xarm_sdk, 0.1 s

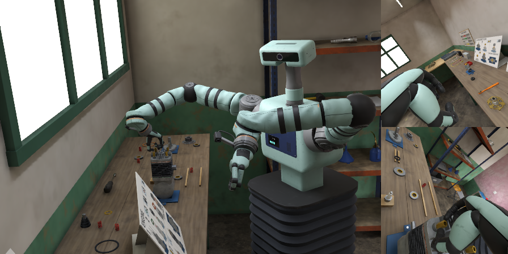R 387 -516 222, 0 0 -100, -99 -17 0, 11, tips 14 23 90, 14 56 92, 5 36 62. L 550 403 413, 41 11 -91, -44 -85 -30, 13, tips 14 -21 91, 14 -57 91, 6 -36 62. Base. Camera 1076 1280 886, -42 -86 -28, -89 45 -7
right.set_servo_cartesian([386.8, -515.7, 222.0, -179.9, -0.1, -80.4])
right.set_gripper_position(112)
right.move_thumb(14.4, 23.1, 90.1)
right.move_index(14.4, 56.1, 91.8)
right.move_middle(4.9, 36.4, 62.1)
left.set_servo_cartesian([549.5, 403.3, 412.9, -161.9, -17.3, -32.8])
left.set_gripper_position(133)
left.move_thumb(14.2, -21.5, 90.9)
left.move_index(14.2, -57.2, 91.5)
left.move_middle(5.6, -36.1, 62.1)
base.move(0.0, 0.0, 0.0)

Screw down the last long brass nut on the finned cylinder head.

right.set_servo_cartesian([386.9, -515.8, 222.3, -180.0, -0.1, -61.3])
right.set_gripper_position(60)
right.move_thumb(14.4, 26.4, 91.0)
right.move_index(14.9, 51.2, 91.8)
right.move_middle(5.1, 36.4, 62.5)
left.set_servo_cartesian([549.8, 403.1, 412.8, -161.9, -17.3, -32.8])
left.set_gripper_position(136)
left.move_thumb(14.1, -21.5, 90.9)
left.move_index(14.2, -57.6, 91.6)
left.move_middle(5.6, -36.4, 61.8)
base.move(0.0, -0.1, 0.0)
